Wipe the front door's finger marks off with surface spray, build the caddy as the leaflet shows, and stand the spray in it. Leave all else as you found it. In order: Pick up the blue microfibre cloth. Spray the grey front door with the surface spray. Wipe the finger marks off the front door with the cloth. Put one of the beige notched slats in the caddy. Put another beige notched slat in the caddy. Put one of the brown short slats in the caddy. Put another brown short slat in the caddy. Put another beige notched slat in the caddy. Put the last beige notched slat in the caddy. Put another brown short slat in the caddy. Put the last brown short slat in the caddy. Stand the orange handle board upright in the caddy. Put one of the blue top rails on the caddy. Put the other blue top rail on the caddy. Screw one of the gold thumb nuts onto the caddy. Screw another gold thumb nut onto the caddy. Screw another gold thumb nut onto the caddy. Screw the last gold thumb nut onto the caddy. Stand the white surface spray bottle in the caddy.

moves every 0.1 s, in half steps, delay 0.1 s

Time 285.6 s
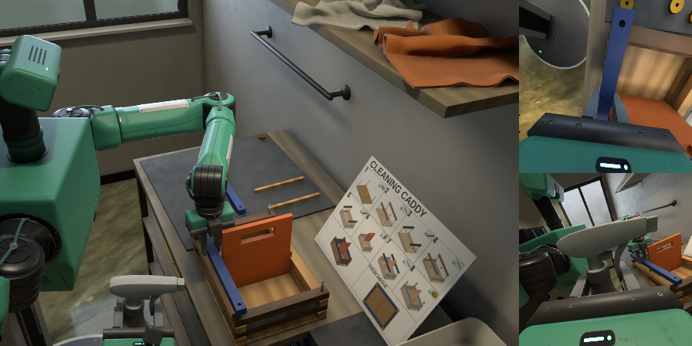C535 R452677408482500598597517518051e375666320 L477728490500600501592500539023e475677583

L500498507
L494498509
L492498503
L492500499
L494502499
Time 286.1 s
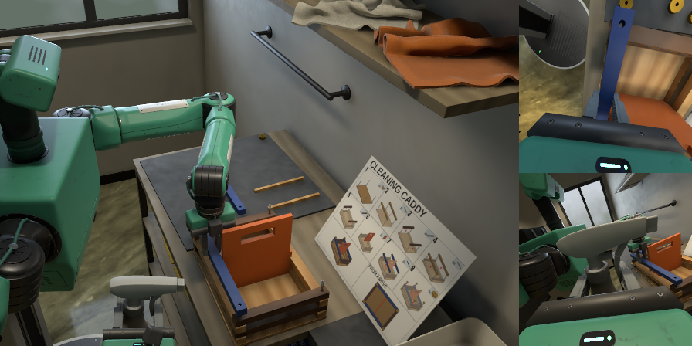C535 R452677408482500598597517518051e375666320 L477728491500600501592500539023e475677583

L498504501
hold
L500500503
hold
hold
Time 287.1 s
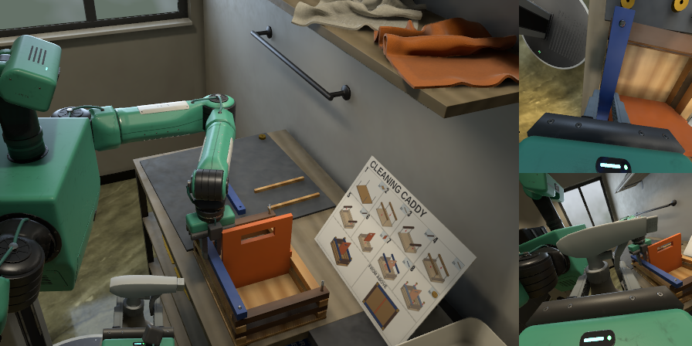C535 R452677408482500598597517518051e375666320 L477731491500600501592500539023e475680583

hold
L498498501
hold
L498500501500500500510
hold
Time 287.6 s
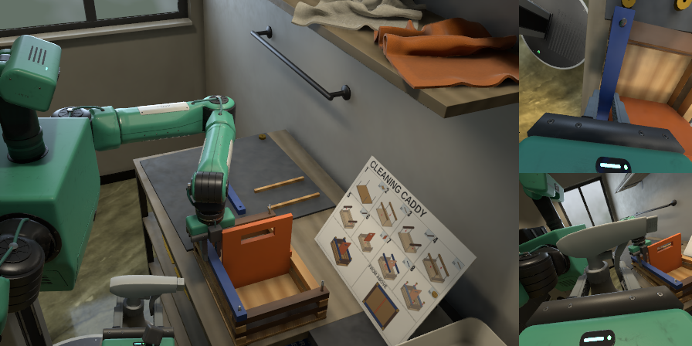C535 R452677408482500598597517518051e375666320 L477732491500600501592500539024e475680583

L497498502
hold
hold
hold
L499456506
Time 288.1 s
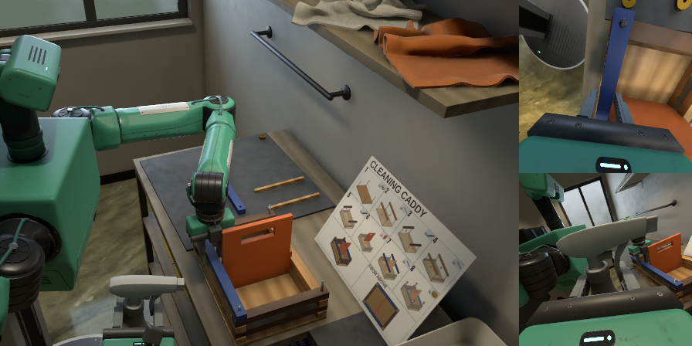C535 R452677408482500598597517518051e375666320 L477732491499600501592500539033e475680583

L499418516
L495432548
L493472583499500498500
L495494607
L495502614500500500503e433502602
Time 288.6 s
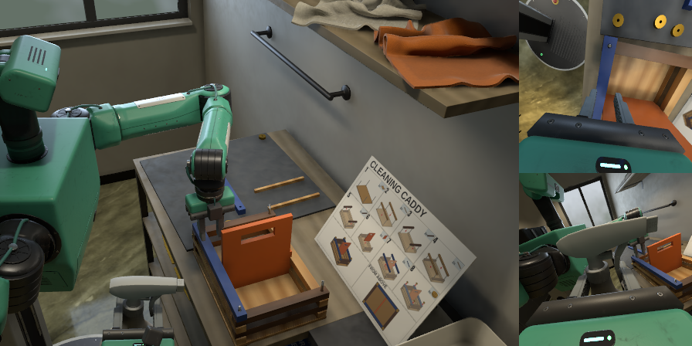C535 R452677408482500598597517518051e375666320 L476720503500600500592500540033e467674598

L494504615e422500600
L492504613e416502596
L492504613e409506589
L495504614e404502583
L495504614
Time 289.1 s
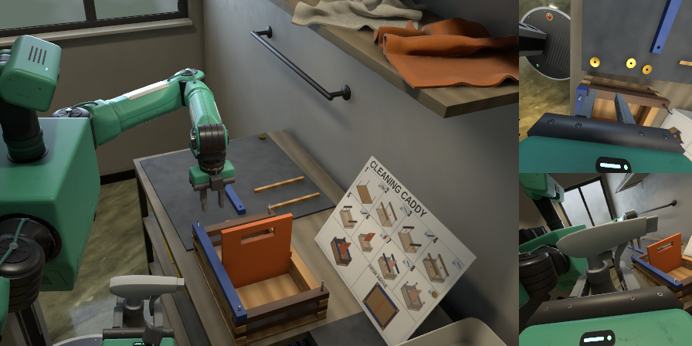C535 R452677408482500598597517518051e375666320 L475722533500600500592500539036e444675623

L495504614500500500503
L495506614
L494506615
L495504617502500499500
L495502614
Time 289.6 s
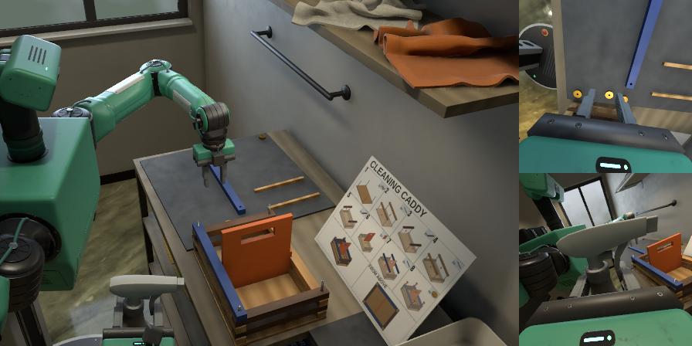C535 R452677408482500598597517518051e375666320 L474723563500600500592501539039e415676638

L495504614
L495504614
L496504611
L495504610
L496502594
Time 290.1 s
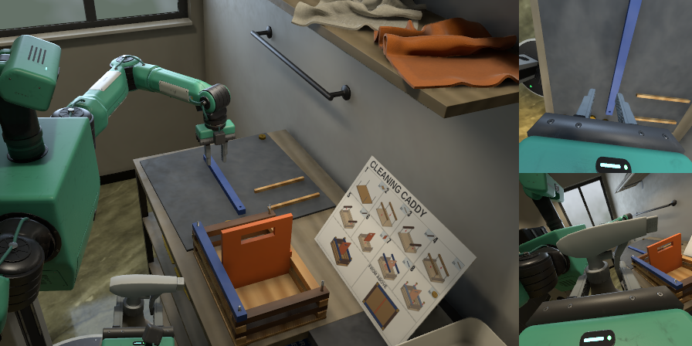C535 R452677408482500598597517518051e375666320 L473725594500600500592501539039e392675643

L495504572
L497512554
L498520538
L498534521
L497542510
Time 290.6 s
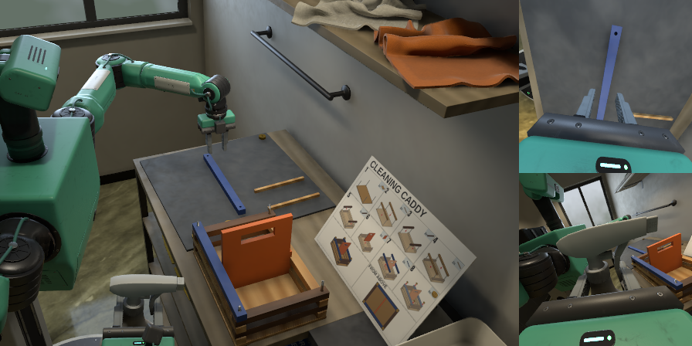C535 R452677408482500598597517518051e375666320 L472728610499600500592501539039e386675643

L498530501500500497500
L499512498
hold
hold
hold
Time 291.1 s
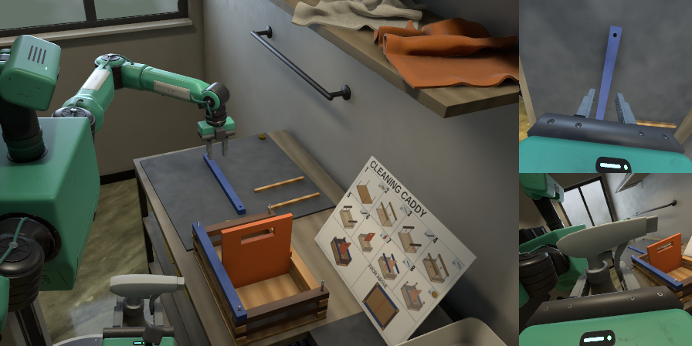C535 R452677408482500598597517518051e375666320 L472734610500600500592500539039e385675643

hold
hold
L499498498
hold
hold
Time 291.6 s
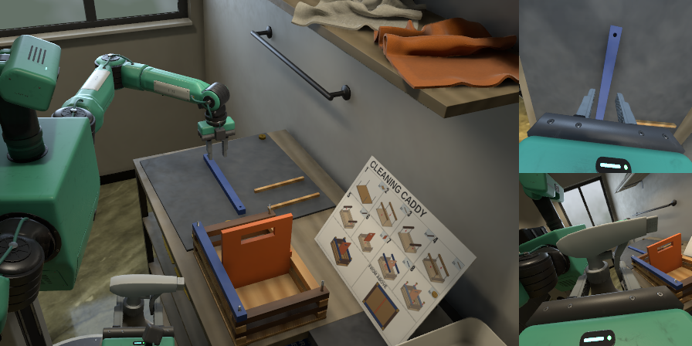C535 R452677408482500598597517518051e375666320 L472734610500600500592500539039e385675643

hold
L500526503
L498554504501498502500
L498568504
L499564506
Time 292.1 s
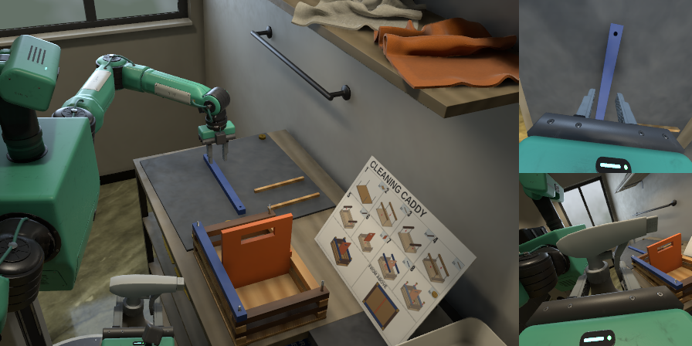C535 R452677408482500598597517518051e375666320 L472741610500600501592500540039e387676643

L498552504
L498536501
L497522500
L497514500
hold
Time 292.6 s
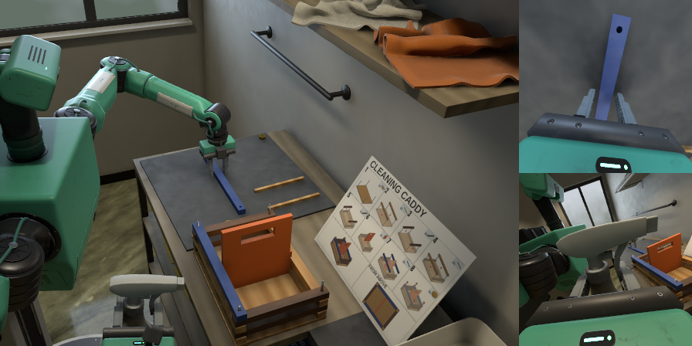C535 R452677408482500598597517518051e375666320 L472752611499600501592500540039e388678643

L500502500
hold
hold
L497498500500500500461
hold
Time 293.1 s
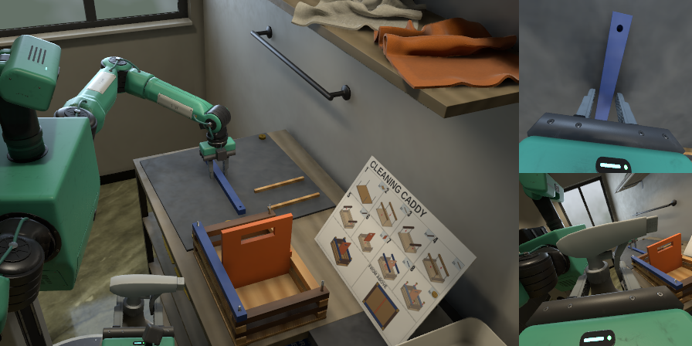C535 R452677408482500598597517518051e375666320 L472753611500600501592500540039e388678643

hold
hold
L498496501
L498484501
L497468500
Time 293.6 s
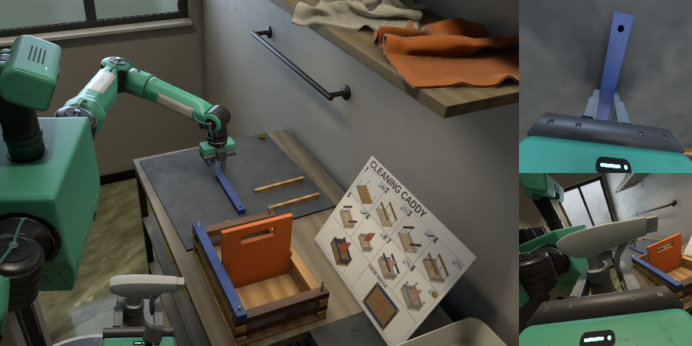C535 R452677408482500598597517518051e375666320 L472753611499600501592500540023e388678643

L499442498
L497418500
L498404501
L498402501
L498400501
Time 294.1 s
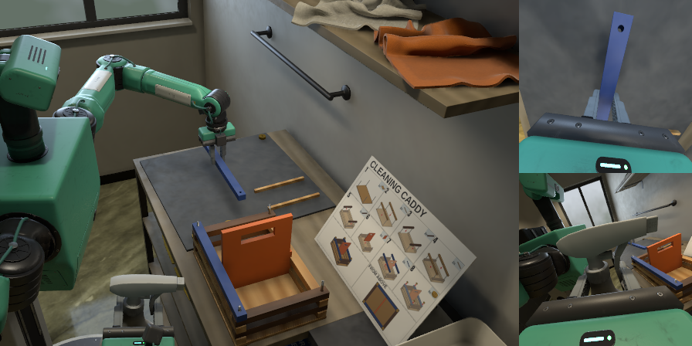C535 R452677408482500598597517518051e375666320 L472734611500600501592500540023e385675643

L497410500
L497442500
hold
hold
hold
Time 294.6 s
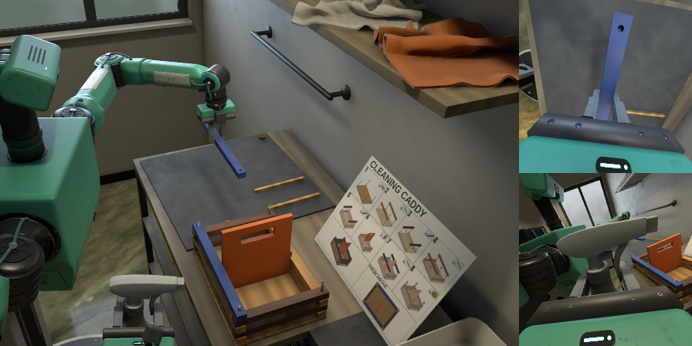C535 R452677408482500598597517518051e375666320 L472719611499600501592500540023e386675643

hold
hold
L517472468
L536446437
L548436419500502500500
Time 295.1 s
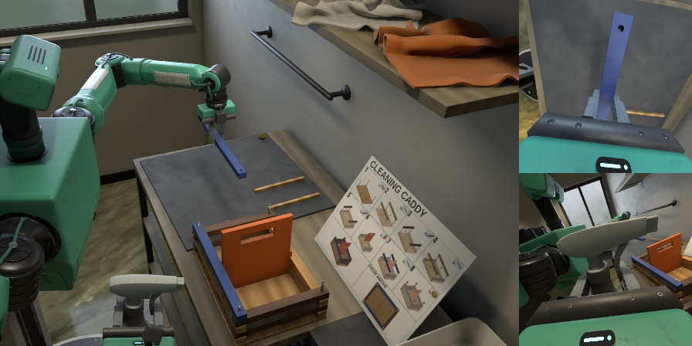C535 R451677408482500598597517518051e375666320 L475716607500600501592500540023e394675643

L545440419
L544444420
L545448419499500498500
Re503500500 L548456416e597488468
L549462414e597480460
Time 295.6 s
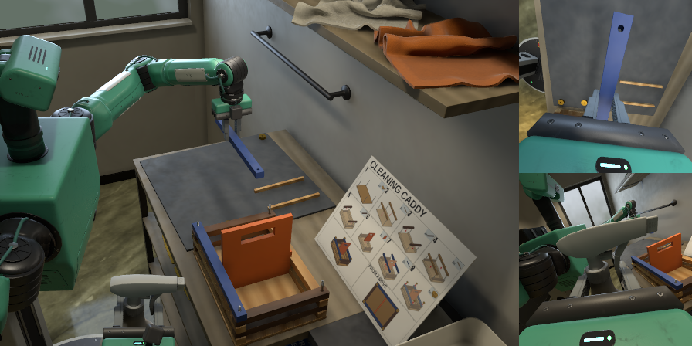C535 R452677408482500598597517518051e375666320 L488701585500600501592500540023e420674636

L551474412e587474460
Re502504499 L551486410497502500500e582462454
L551494410e580458448
L553492408
L553492408
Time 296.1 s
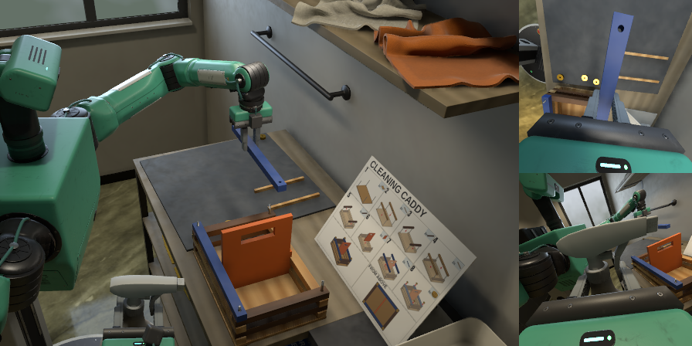C535 R452677408482500598597517518051e375666320 L502696561499600500592501539023e443666623

L551500410
L551512412
L550524415
L550534415
L548540416
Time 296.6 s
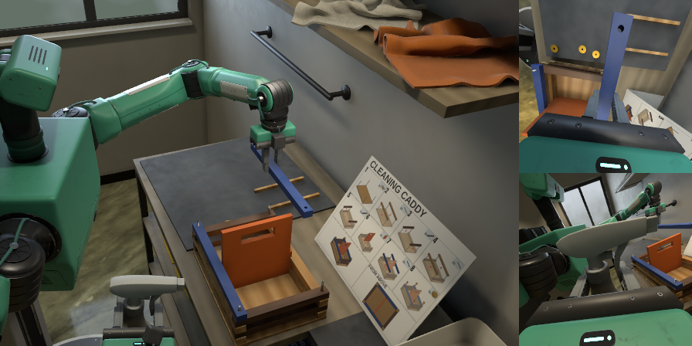C535 R452677408482500598597517518051e375666320 L517699537500600500592500539023e461666605

L546546420
L541546427500502497500
L533540442
L521530458502500499500
L509528471
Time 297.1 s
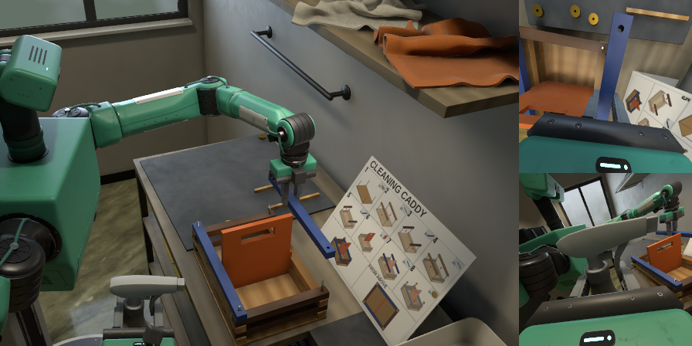C535 R452677408482500598597517518051e375666320 L528711518500600501592500538023e472670589

L497532478
L484534484e502510496
L477532489e498510504
L482520496
L489508498
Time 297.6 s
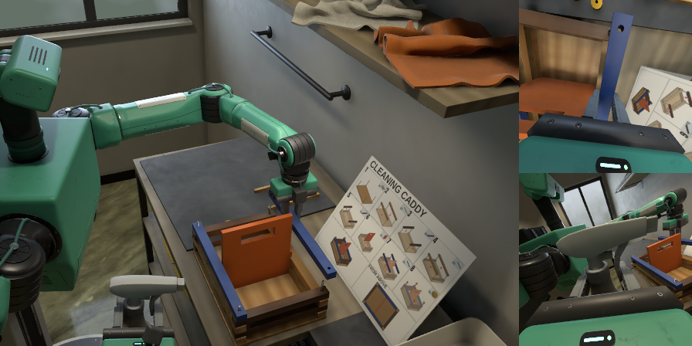C535 R452677408482500598597517518051e375666320 L526720512500600502592499538023e473673587

hold
L497498502
hold
hold
hold
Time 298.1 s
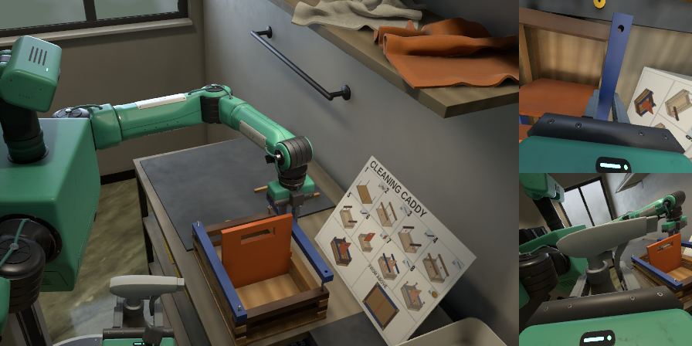C535 R452677408482500598597517518051e375666320 L526721512500600502592499538023e473673588

hold
L498498504
hold
hold
hold
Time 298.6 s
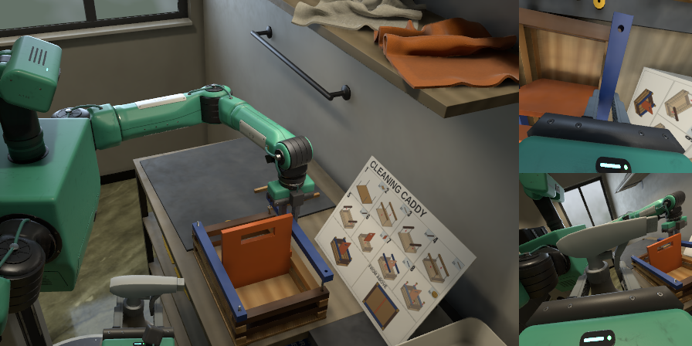C535 R452677408482500598597517518051e375666320 L526721512500600502592499538023e473673588

L491502501
L487508502498498501500
L490510503
L495508503
L497506502
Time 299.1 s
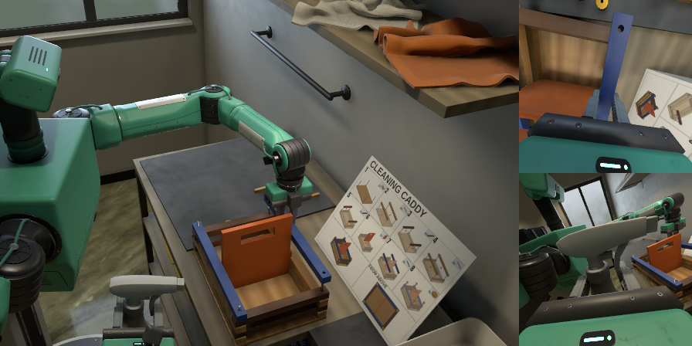C535 R452677408482500598597517518051e375666320 L524723513499600501592500539023e472675589

L498506501
L500504503
hold
L497498502
L494498502
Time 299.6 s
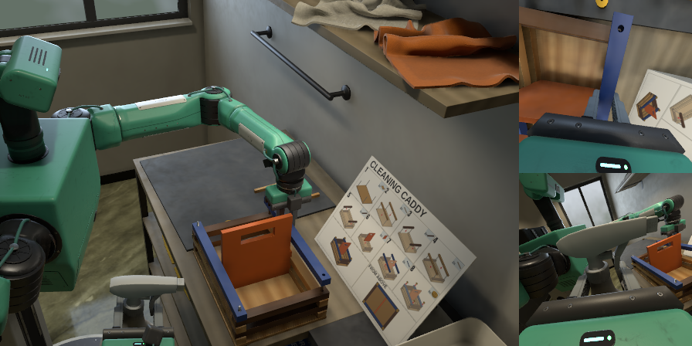C535 R452677408482500598597517518051e375666320 L524724513499600501592500539023e472675589

L496500501
L500500500
L500500503
L496498505
L494498502
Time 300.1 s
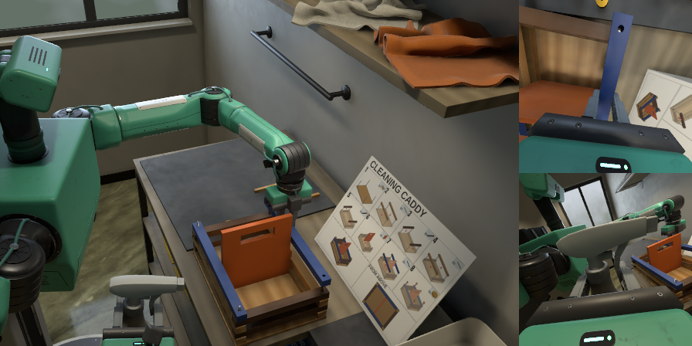C535 R452677408482500598597517518051e375666320 L524725513499600501592500539023e472675589

L494498499
L496500501
L497502502
hold
hold
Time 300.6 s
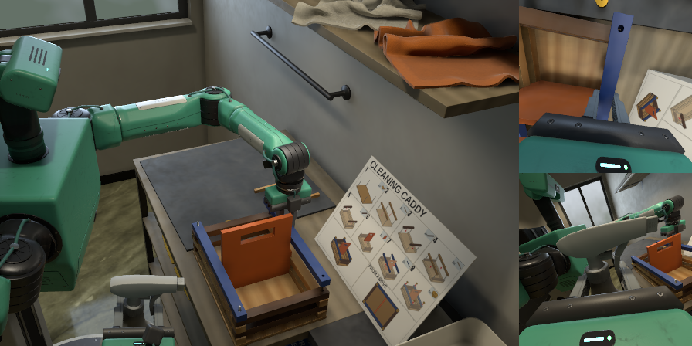C535 R452677408482500598597517518051e375666320 L524725512500600501592500539023e472676589

hold
L497506502
L500512503
L501510504
L501504504
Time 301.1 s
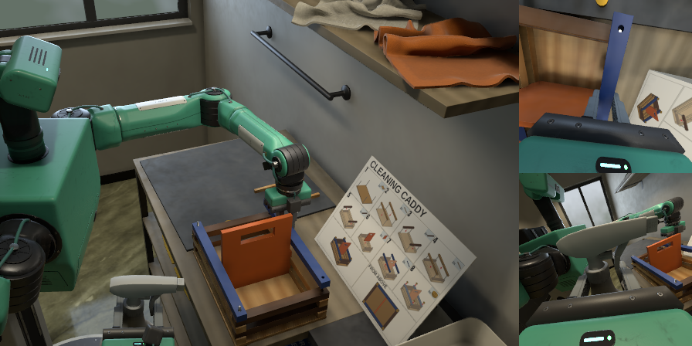C535 R452677408482500598597517518051e375666320 L525727513500600501592500539023e472677589

L496500505
L491500504
L491500501
L493500497
L499500498
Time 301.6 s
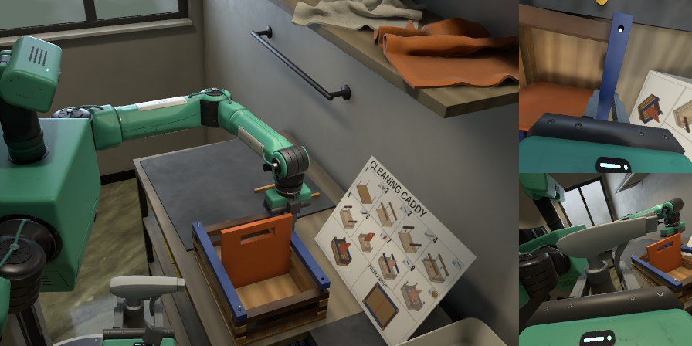C535 R452677408482500598597517518051e375666320 L524727512500600501592500539023e472677589

L503500500
L501502504
L495500506
L491498504
L492498499
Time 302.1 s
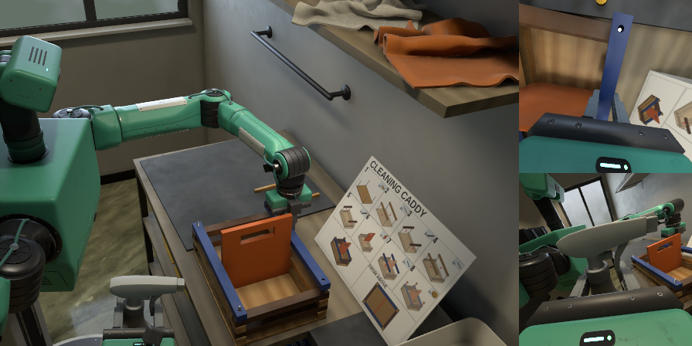C535 R452677408482500598597517518051e375666320 L524728513500600501592500539023e472677589

L496500501
L497502502
L497502502
hold
L497500502
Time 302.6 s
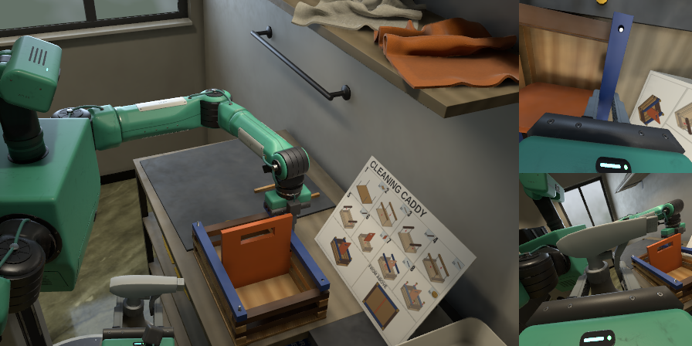C535 R452677408482500598597517518051e375666320 L524729512500600501592500539023e472678589

hold
hold
L497504502
L497512502
L497516502
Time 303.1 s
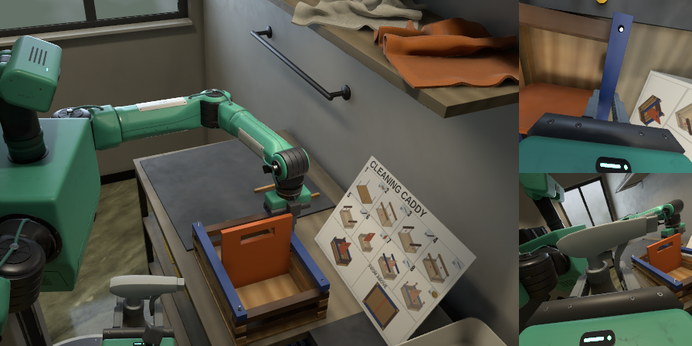C535 R452677408482500598597517518051e375666320 L524730512500600501592500539023e472678589

L497514502
L497508502
hold
L497500502
hold
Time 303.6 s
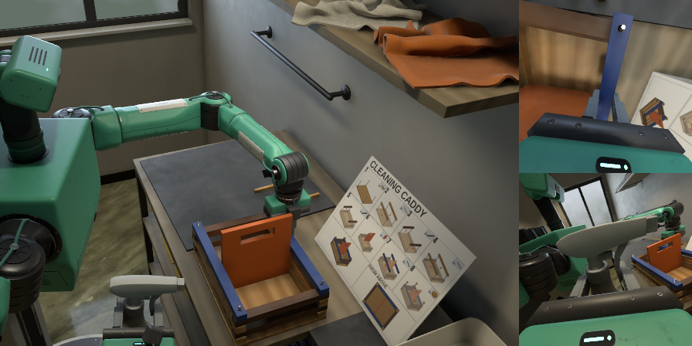C535 R452677408482500598597517518051e375666320 L524732512500600501592500539023e472679589

L497500502500500500510
hold
hold
hold
hold
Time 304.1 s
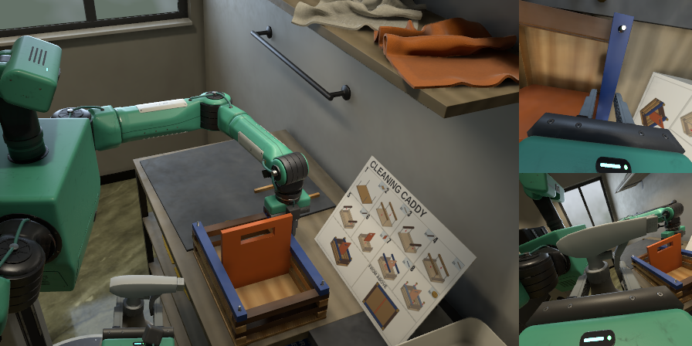C535 R452677408482500598597517518051e375666320 L524733513500600501592500539033e472680589

hold
L498454504
L491418509500498500503
L472432523500486500500
L449472539499472498503
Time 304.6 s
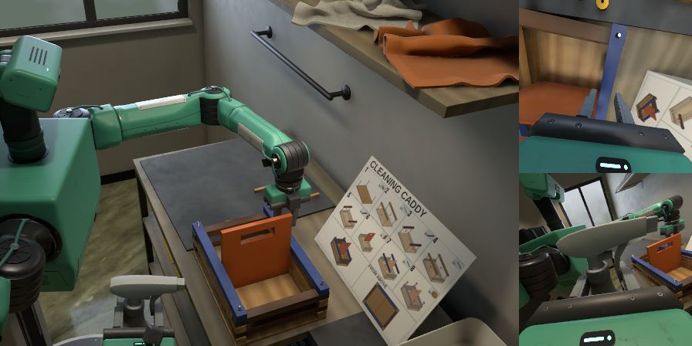C535 R452677408482500598597517518051e375666320 L522721514500600501590500543036e471674591

L437498552499464498500
L432506556498462501500
L431508554500462503500
L431508554501462502504
L430508557500462500500
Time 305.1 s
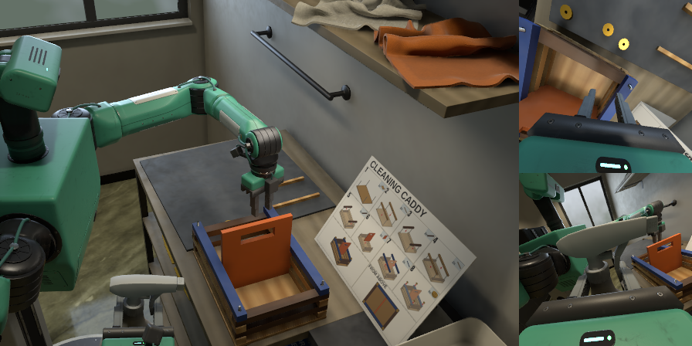C535 R452677408482500598597517518051e375666320 L505723528500600501570500571041e459676608

L430508557500462500500
L430510557498462501500
L432510553500464503500
L440516547501468502500
L453524538500474500500
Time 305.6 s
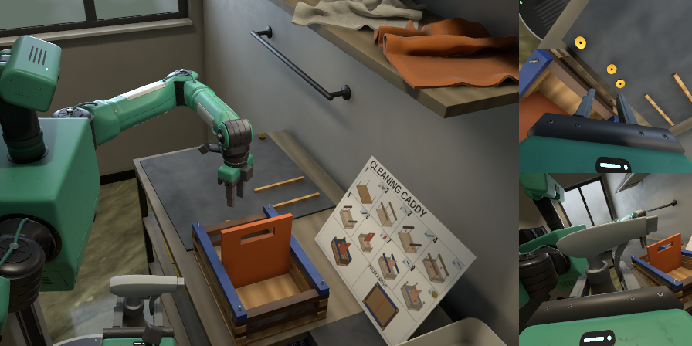C535 R452677408482500598597517518051e375666320 L487726542500600500543500590041e443678623

L472538523500486500500e471508521
L489544508
L498532501
L500512500
hold
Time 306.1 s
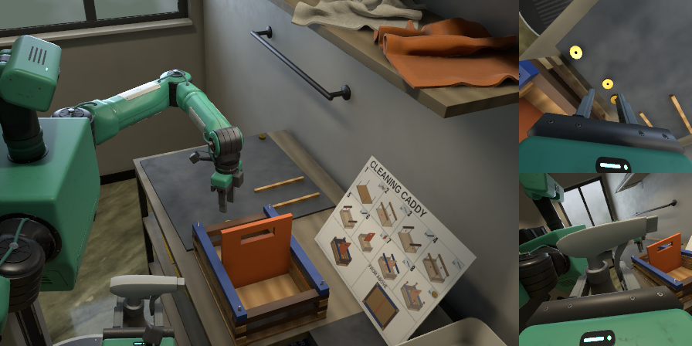C535 R452677408482500598597517518051e375666320 L484734545500600501537500593041e439680626

L498498501
hold
hold
hold
L501530504
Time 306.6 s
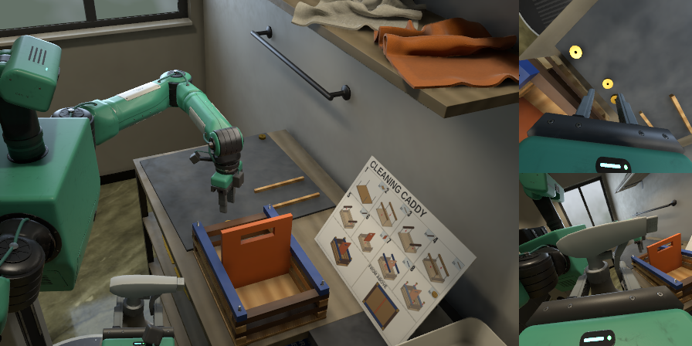C535 R452677408482500598597517518051e375666320 L484734545500600500537500593041e439680626

L505560507
L506574508501498502500
L505570507
L501548504
L498526501
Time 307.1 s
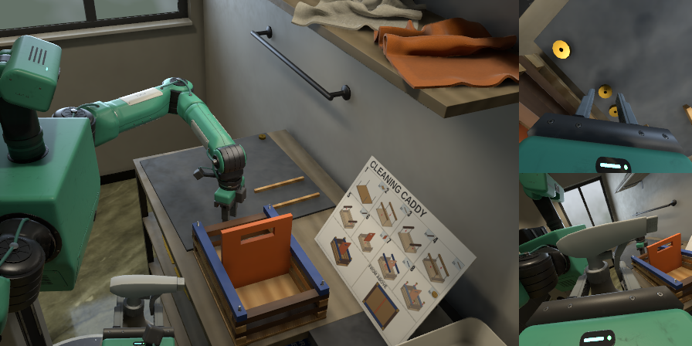C535 R452677408482500598597517518051e375666320 L485750546499600501537499593041e439687625

L498514501
L498514501
L498508501
hold
hold
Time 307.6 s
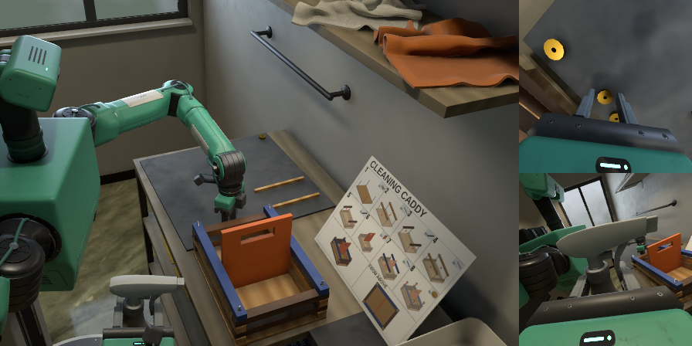C535 R452677408482500598597517518051e375666320 L486753546499600501537499593041e439689625

L498498501499500498460
hold
L497500502500500500500
hold
L498498501
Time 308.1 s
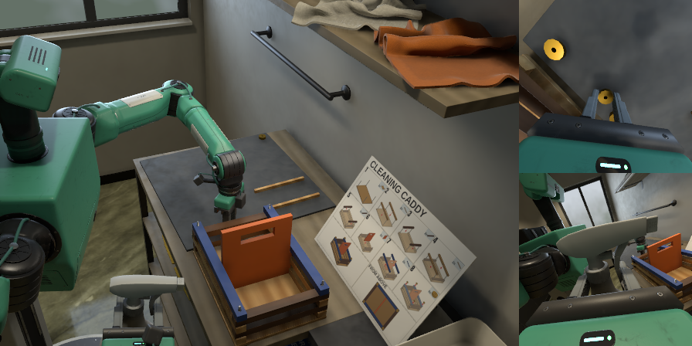C535 R452677408482500598597517518051e375666320 L485753546500600501537499593027e439689625

hold
hold
hold
L498498501500500500510
L498498501500500500505
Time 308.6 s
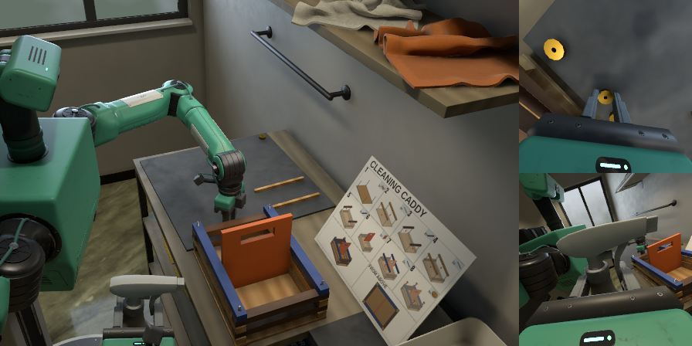C535 R452677408482500598597517518051e375666320 L486753546499600501537499593028e439689625

hold
hold
L498500501500498500500
L498500501500486500500
L498498501500472500500
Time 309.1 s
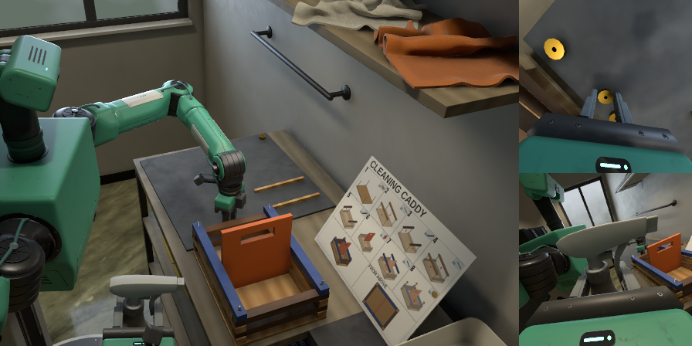C535 R452677408482500598597517518051e375666320 L486753546499600501533499594032e439689625

L498498501499466498500
L497498500499464498500e500496500
L496500501500464500500
L498498501500468500500
L498500501500480500500
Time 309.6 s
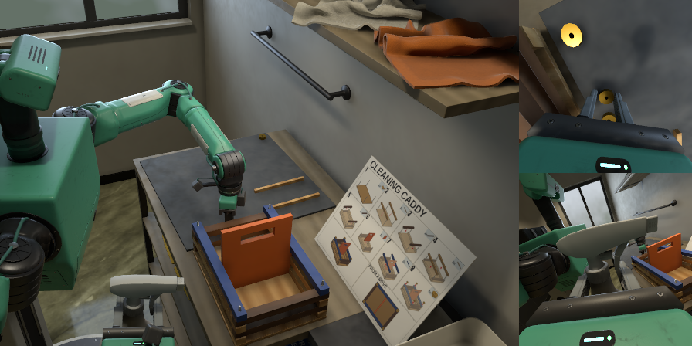C535 R452677408482500598597517518051e375666320 L485753546500600501502499600032e439689625

L498498501
hold
L498498501500500500468
hold
hold
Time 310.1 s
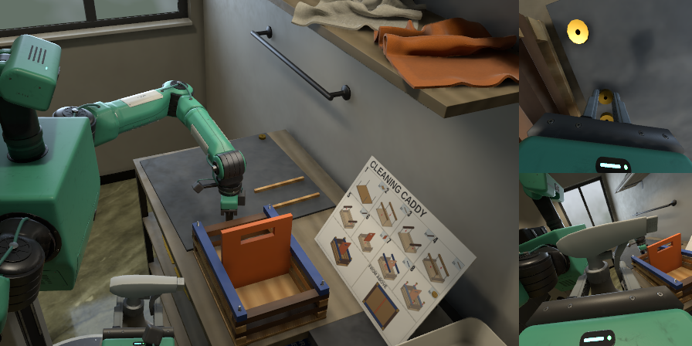C535 R452677408482500598597517518051e375666320 L486753546500600501498499600025e439689625

hold
hold
hold
L498454501
L498410501
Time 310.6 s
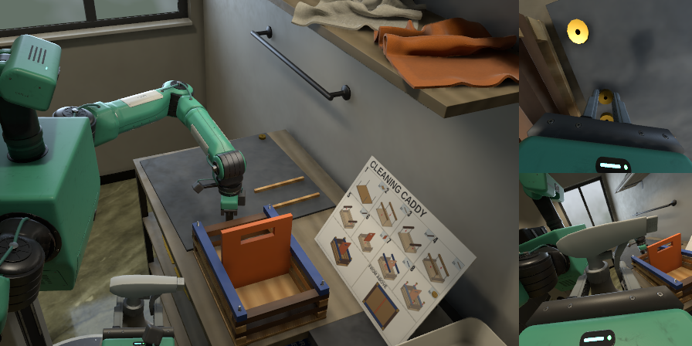C535 R452677408482500598597517518051e375666320 L486750546500600501498499600025e439688625

L497388502
L497392502
L500392503e506454501
L498398501e509454496
L497436502
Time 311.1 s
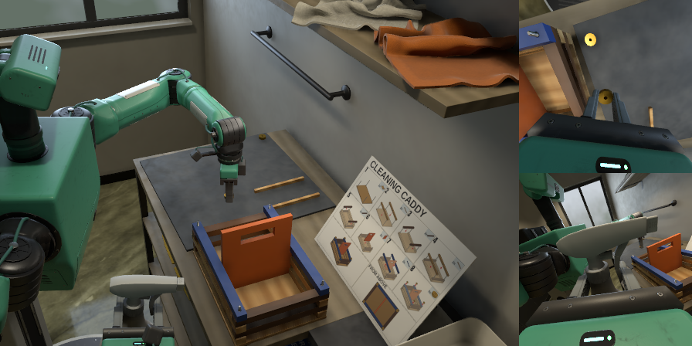C535 R452677408482500598597517518051e375666320 L486721546500600501498499600025e440676626

L497478502
hold
L498500501
hold
hold
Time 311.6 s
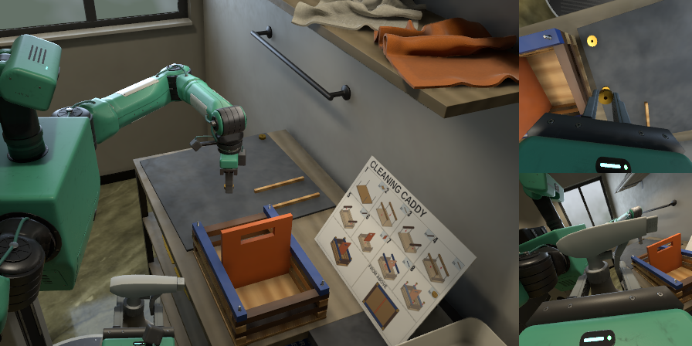C535 R452677408482500598597517518051e375666320 L486719546500600501498499600025e440675626

L498500501
hold
L498500501
hold
hold
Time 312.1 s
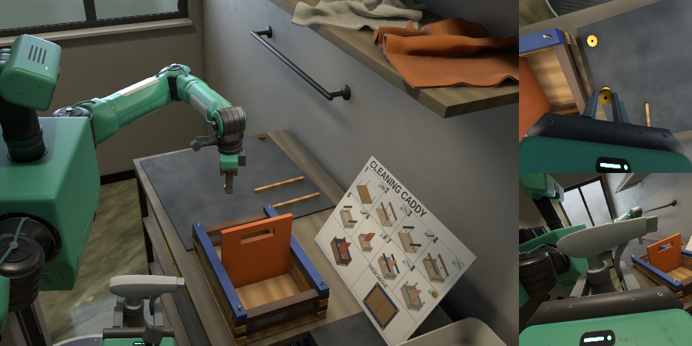C535 R452677408482500598597517518051e375666320 L486719546499600501498499600025e440675626

L516468474500494500500
L533436450499486498500
L544424437499482498500
L544424437499480498500
L545428436500480500500
